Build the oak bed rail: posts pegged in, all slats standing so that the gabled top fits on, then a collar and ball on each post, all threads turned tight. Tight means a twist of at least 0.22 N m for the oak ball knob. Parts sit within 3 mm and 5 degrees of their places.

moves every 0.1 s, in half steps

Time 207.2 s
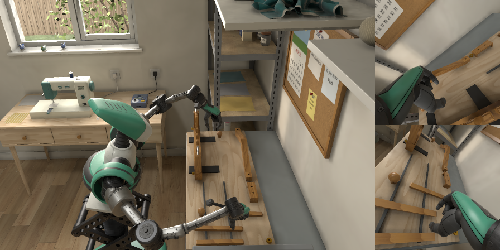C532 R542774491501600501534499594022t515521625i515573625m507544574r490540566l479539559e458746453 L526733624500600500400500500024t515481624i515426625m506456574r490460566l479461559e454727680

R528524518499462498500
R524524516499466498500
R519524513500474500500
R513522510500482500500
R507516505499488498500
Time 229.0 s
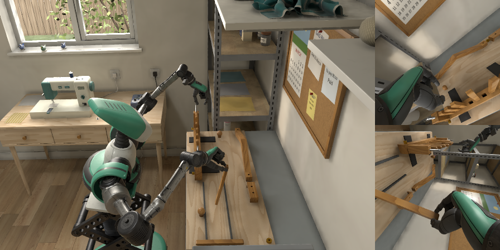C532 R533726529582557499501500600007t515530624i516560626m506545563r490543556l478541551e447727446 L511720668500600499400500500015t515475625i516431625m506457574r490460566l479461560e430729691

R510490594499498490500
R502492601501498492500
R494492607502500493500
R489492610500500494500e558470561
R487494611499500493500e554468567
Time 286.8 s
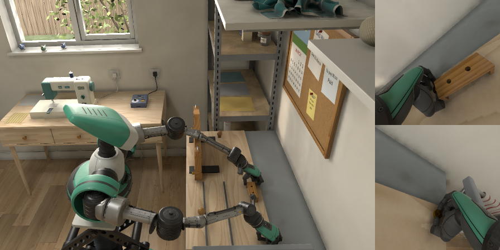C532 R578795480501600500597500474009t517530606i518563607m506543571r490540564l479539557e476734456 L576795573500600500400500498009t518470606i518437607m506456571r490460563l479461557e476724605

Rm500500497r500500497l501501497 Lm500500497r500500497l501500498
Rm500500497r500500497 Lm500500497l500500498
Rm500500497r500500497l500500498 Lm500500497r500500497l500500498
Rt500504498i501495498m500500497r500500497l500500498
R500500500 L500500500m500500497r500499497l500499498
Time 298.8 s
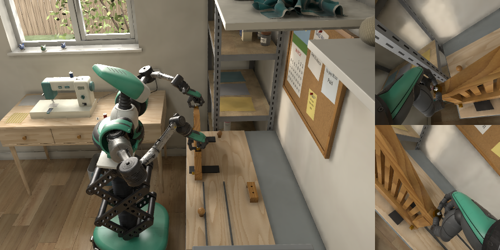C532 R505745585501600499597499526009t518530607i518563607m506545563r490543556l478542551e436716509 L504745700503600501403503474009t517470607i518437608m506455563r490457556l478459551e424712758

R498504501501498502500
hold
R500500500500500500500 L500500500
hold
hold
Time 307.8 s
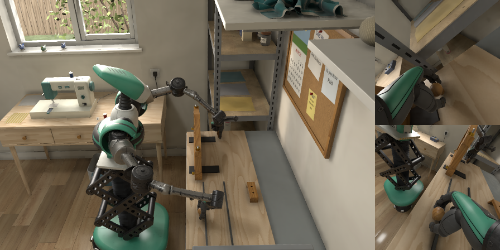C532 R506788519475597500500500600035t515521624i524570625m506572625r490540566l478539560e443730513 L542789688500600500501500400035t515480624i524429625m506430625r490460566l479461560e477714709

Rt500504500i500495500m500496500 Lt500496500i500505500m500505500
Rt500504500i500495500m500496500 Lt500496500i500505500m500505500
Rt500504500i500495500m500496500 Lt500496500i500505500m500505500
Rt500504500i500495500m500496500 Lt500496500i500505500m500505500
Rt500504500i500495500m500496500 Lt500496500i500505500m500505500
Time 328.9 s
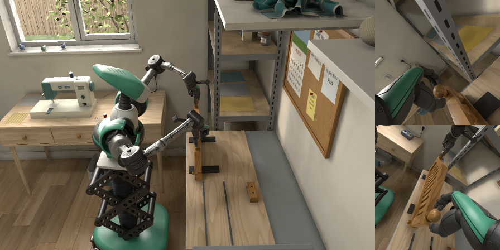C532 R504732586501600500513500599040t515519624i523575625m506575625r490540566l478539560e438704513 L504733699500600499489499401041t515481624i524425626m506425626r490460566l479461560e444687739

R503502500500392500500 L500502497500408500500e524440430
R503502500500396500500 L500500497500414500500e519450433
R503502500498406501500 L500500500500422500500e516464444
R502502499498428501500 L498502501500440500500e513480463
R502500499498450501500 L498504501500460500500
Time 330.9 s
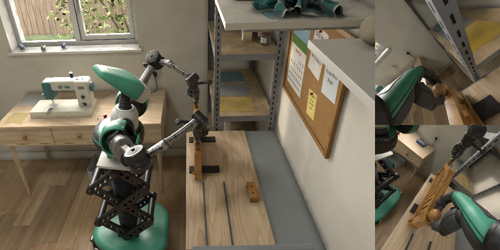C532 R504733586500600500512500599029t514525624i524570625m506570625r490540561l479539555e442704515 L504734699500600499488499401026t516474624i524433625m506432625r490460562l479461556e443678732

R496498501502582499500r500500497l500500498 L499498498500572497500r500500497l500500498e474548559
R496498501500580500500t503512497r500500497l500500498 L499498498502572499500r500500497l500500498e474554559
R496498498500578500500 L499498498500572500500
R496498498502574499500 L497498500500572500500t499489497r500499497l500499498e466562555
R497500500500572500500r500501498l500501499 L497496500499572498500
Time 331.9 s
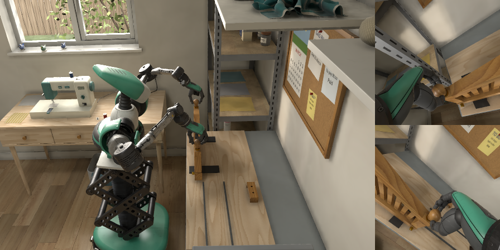C532 R504733587500600502600500505029t515525624i524569626m506570626r490542556l478541551e433699512 L504734699500600499401500487026t516474624i524433625m506433625r490458557l478459552e425708757

R498500504498582501500r500502499l500501499 L498496501499568498500
R498500504498586501500 L500496500500566500500
R500500503497586500500e546436566 L500496500500564500500
R501502504497586500500 L499496498499564498500
R501502504498586501500 L499496498499564498500
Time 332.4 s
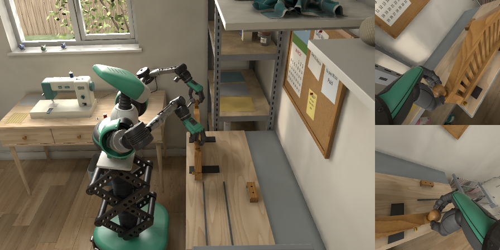C532 R504733587501600502574500433029t515526624i524570626m506570626r490543556l478542551e443684526 L504734699500600499411501546026t515475624i524433625m506433625r490458556l478458551e420715759

R501500504498586501500e544462576 L499498498500562500500
R503500503498586501500t504511497m499493497 L500498497500562500500
R503500503498586501500e537478568 L500498497500564500500e519484494
R503500503500586503500e527472572 L499496498500564500500
R503500503500584503500e522474568 L497498497500566500500
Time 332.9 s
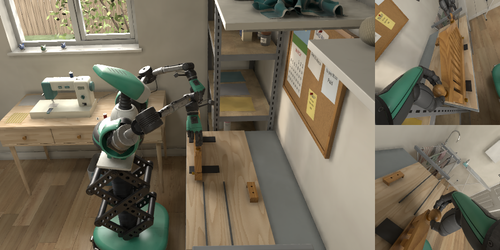C532 R505733587501600501505501400029t516526624i524570626m505570625r490543556l478542551e453676544 L504734699500600499451501587026t515475624i523434625m506434625r490458556l478458551e424712758

R501500502498580501500 L499498498499564498500
R501502502498574501500e513486552 L497498500500560500500
R501502502500558503500 L497500500500548500500t501487497i500504499m500505498r500499500
R498502501501538502500 L498500501500534500500
R497504500500520500500 L497500500500518500500
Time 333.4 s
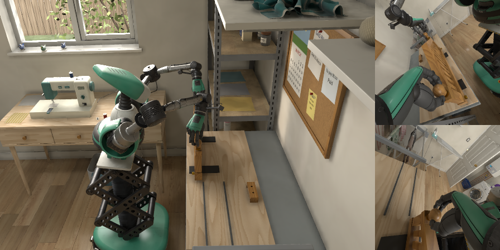C532 R505733588500600501454501411029t517526624i524570626m505569625r490543556l478542551e456673555 L504734699500600498492502600026t516475624i524434625m506433625r490457556l478458551e432709755

R500502500t501510498i499492498m500494498
hold
hold
R496498501501486502500t500508499i499495499m500496499 L500496500501488502500t500491498i499504499m500504499
R493496501501468502500t500503500i500498500m500499500e485490492 L500494500503474500500t500497500i500501500m500501500
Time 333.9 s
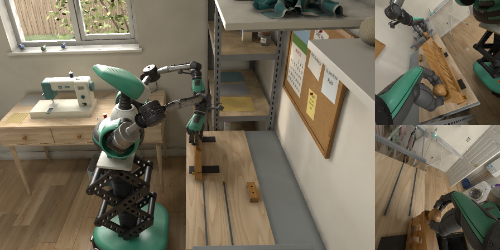C532 R505733587500600501459501409029t517525624i524570626m505569625r490543556l478542551e456673555 L504734699499600499487501599027t515475624i524434625m506433625r490457556l478458551e432709755

R492496499501444502500t499500500i500501500m500501500 L500494500502456499500t500501500i500499500m500499500
R492496499500424500500t500499500i500501500m500501500 L499494498499438498500i500499500
R494496500500406500500t500498500i500502500m500502500 L499494498500424500500t501501500i500498500m500499500
R497498497500396500500t500498500i500502500m500503500e460504434 L500496497500416500500t501501500i500498500m500498500
R499498496500392500500t500497500i500502500 L502496499500416500500t501504500i500494500m500494500r500501501l500501501
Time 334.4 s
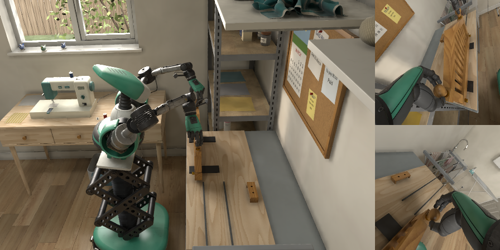C532 R504733587500600501537501407035t517523624i524574626m505572625r490543556l478542551e448672543 L504733699500600499431500572033t515479624i524430625m506430626r490457556l478458551e423713758

R497498497500390500500t499498500i500502500r500499501l500500501e464548402 L502498499500418500500t500505500m500494499r500500503
R497500497500390500500t499498500r500499502e472582393 L500500500500418500500t500503500r500501504l500501504
R500500494500390500500m500501500r500498504l501498503 L502500499500418500500m500499500r500503504l501502506
R502500493500392500500r500499504 L503498500500418500500t500499500i499499500r500502506e513478494
R502498496502392499500t499499500m501501500r500499504l500500503 L501498502500416500500r500500504l500500503
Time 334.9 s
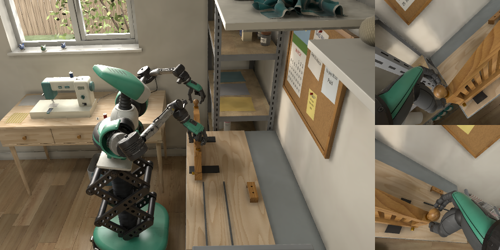C532 R504732586500600501598500482039t517521624i524575626m505574625r490541560l479540554e438690519 L504733699500600499400500505041t515482624i524425625m506425625r490460563l478461557e422713758

R500498497503396500500t499498500r500499504l500500503 L498500501500412500500r500499503l500500502
R502500496501400502500r500499505l500500503 L498502501498410501500r500500502e545440472
R503500497500404500500t499499500r500499503 L500500500500410503500
R503500500503408500500r500500502l500500502 L500498500501408502500l501500501
R501500502503408500500r500500501e507514499 L500500500501408502500r500500501
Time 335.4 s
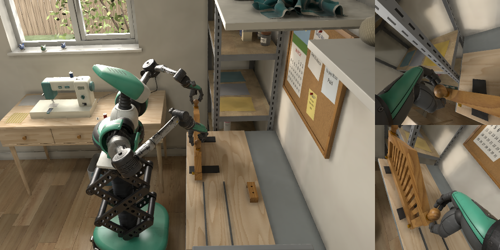C532 R504732586501600501575499566041t515519624i524575626m506574625r490540565l478540557e431705510 L504733699501600499429500429041t515481624i523425625m506425625r490460565l479460559e433698751

R503500503501408502500r500500501 L501500502500408503500
R503500503500404500500l500499501 L501500502500408503500e556450442
R503502503500398500500l501499502 L502502499500410503500l500501500e545442435
R504502502500394500500 L502500496501410502500e532436430
R503502500500392500500 L500500497500410500500e525440428
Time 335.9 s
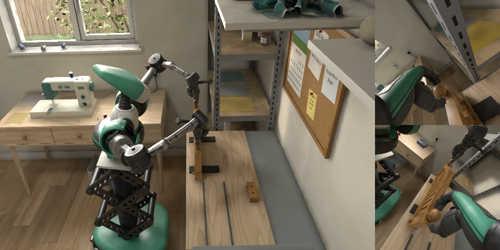C532 R505733586501600500493500600041t515519624i524575626m506574625r490540566l479539560e442704515 L504733699500600499506499400041t515481624i523425625m506425625r490460566l479461559e446684735

R503502500500396500500 L500502500500414500500e521452435
R503500500500406500500 L500502500500422500500e517464443
R502502499498428501500 L500502500500440500500e513478460
R502502499498450501500 L498502501500458500500
R499500498499474498500 L497500500500478500500
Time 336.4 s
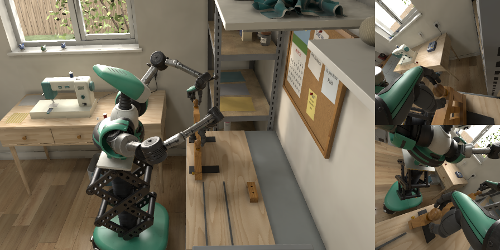C532 R505733586500600500432500574041t515519624i524575626m506574625r490540566l479539560e457702527 L504734699500600499559499419041t515481624i523425625m506425625r490460566l479461559e450676723

R497500500499492498500
hold
hold
R502500499500506500500t500503500i500496499m500498500 L500500500500504500500t500497500i500502500m500503500
R502498499500512500500t500505500i500493499m500496500 L500500503500510500500t500495500i500504500m500505500
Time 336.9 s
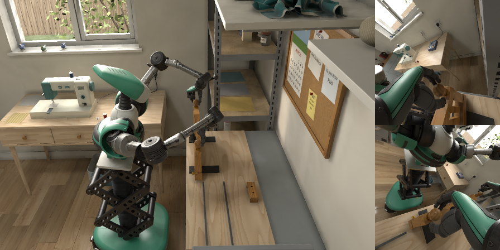C532 R505733586501600500434500575038t515520624i524573625m506573625r490540566l479539560e457702527 L504734699500600499558499418038t515480624i523426625m506427625r490460566l479461559e450676723

R499498498500520500500i500494500 L498500501500516500500i500504500m500505500
R497498500500528500500t500504500i500501500m500496500 L499498498500522500500t499496500i500504500m500505500e491494502
R497498500500542500500t500504500m500496500e469498473 L499498498500536500500t499496500i500504500m500504500
R497498500500558500500t500501500i499498500m499500500 L499498498500550500500t500499500i500502500m500501500
R496498498502572499500t500505499i499494499m500498499r500500499l500500499 L499498498500562500500t500496499m500502499r500500499
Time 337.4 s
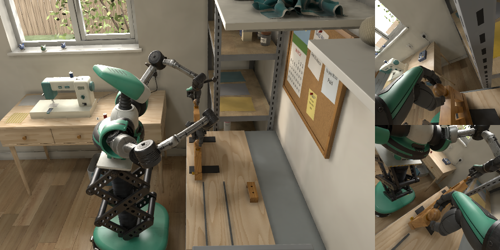C532 R505733586500600500467500594032t515524624i524571626m506571625r490540566l479539560e451703521 L504734699500600499528499404030t515476625i523431625m506431626r490460566l479461559e447675725

R494498500502582499500t501509498i499492499m500495498r500500497l500500497e437506454 L499498498500568500500t500491498i500503499m500504498r500500497l500499498
R494500500502584499500t502512497m500494498 L497498497500572500500t501488497i500505499m500506498l501500497e473524549
R496498501500584500500t503512497i499493499m500493498r500500497l501500497 L497498497499572498500r500500497l501499497e477540559
R496498501500582500500t503510498i500494499r500500497l501501498 L500498500499572498500t500489498i499507499m500508498r500500497l501499497e474548559
R496498501502580499500t502508498i500495499m500494498l501501498 L500498500499572498500t499494499i499505499m500506499r500500497e473554557
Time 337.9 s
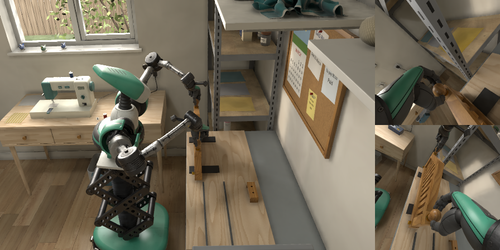C532 R504733586500600500541500591029t514525624i524569625m506570625r490540561l479540556e436704512 L504734699500600499463499407027t516474624i524432625m506433625r490460562l479460555e440683738

R497498500502578499500t502510498i499494499r500500497l500500498 L497498500500572500500t499493499r500500497l500500498
R497498500500574500500t502511498l500500498 L497498500500572500500t499492498m500504498r500500497l500500498e466560553
R499500498500572500500t502512497m500493498r500501497l500500498 L499498498500572500500m500504498l500500498
R499500498500572500500t503512497l500501498 L500498500499572498500i500503499r500499497l500499498
R498500501500574500500i499493498l500501498 L500498500499572498500e463572540
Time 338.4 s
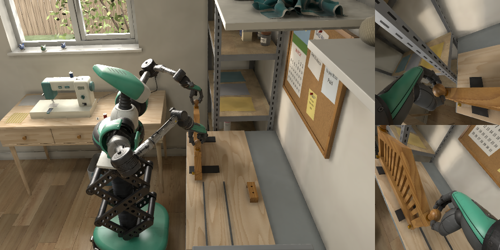C532 R504733586501600501589499545029t515526624i524569626m507570625r491541558l479541552e430704510 L504734699500600499413499450027t516475624i524432625m506432625r490459557l479459552e431698752

R498500501500576500500t502507499i499495499m499495499r499501499 L498498501499572498500
R500500503500578500500t502508499r499501499l500501499e521456524 L500498503500570500500i499504499r499499499l500499499
R500500503498580501500t502510498i499494499m500494499 L500498500502568499500
R498502504500582503500t502509498i500495499m500495499r500501499 L500498500499568498500
R498502504500584500500t502510498i499494499m500494498r500502499e541438554 L500498500499566498500
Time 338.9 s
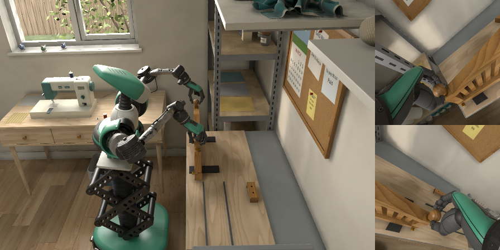C532 R504733587500600501597500474029t515525624i524569626m506570625r490542556l478542551e436693517 L504734699500600498401500512027t516474624i523431625m506432625r490458556l478458551e422712758

R500502506500586500500t502511498 L500496500500564500500
R500502506498586501500t502512497i499493498 L499496498500564500500
R501502504500586503500e544452573 L499498498499564498500
R501502504501586502500m500493498 L499498498499562498500
R501500504500586500500 L499496498500562500500
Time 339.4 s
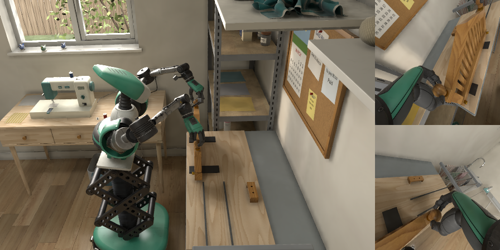C532 R504733587501600501550501413029t514526624i524569625m506571625r490543556l478542551e447679534 L504734699499600499423501564027t515475624i523432625m506432625r490458556l478458551e421715759

R503500503498584501500e539478567 L499496496502564499500
R503502503500584503500e526472570 L499498496500566497500t500490498r500499499
R503502503501584502500e520474567 L499498498500566500500t500488497i500504499m500505498e526476488
R501502504501582502500 L497498500500564500500t500487497i500504499m500506498
R503502503501574502500e514488551 L499498498500560500500
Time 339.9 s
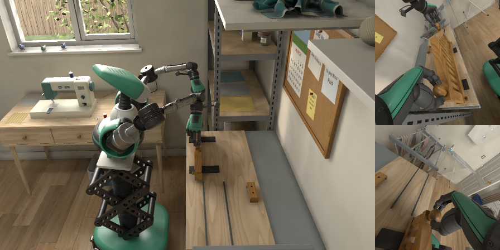C532 R505733587500600500476500403029t515526624i524570625m506571625r490543556l478542551e455674550 L504734699500600499472501596027t515475624i524433625m506433625r490457556l478458551e427710757

R501504502501558502500 L499500498500548500500
R500504503503540500500 L496500501500534500500
R498504501503520500500 L496500501501518502500
hold
R500504503 Lt500491498i499502500m500504499
